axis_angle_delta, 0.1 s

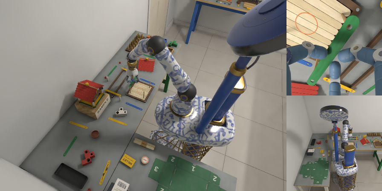R 451 -219 102, 1 1 -100, 97 -24 1, 16, tips 0 -20 133, 11 8 132, -12 8 132. Base. Camera 221 702 1183, 9 -59 -80, -98 -18 3

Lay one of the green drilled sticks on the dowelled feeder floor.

position: 0.0 0.0 -0.8; rotation: -0.24 -0.97 -0.09 0.1; gripper: 0.2; thumb: 0.0 0.4 -0.2; index: 0.0 -0.2 -0.1; middle: 0.1 -0.3 -0.1
